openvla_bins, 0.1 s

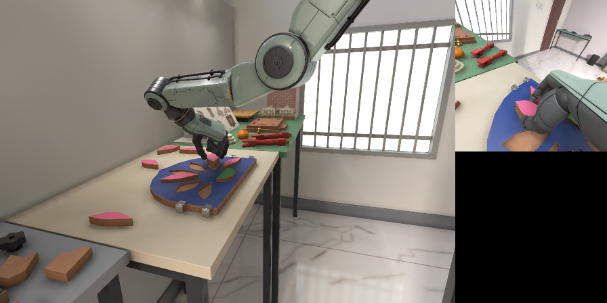R -47 11 858, 2 78 62, 100 -4 2, 21, tips 20 28 148, 20 83 150, 8 54 76, -13 52 68. Base. Camera 302, -4 -96 -28

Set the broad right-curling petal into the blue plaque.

128 130 129 128 128 128 14 128 128 128 128 128 128 128 128 128 128 128 128 128 128 128
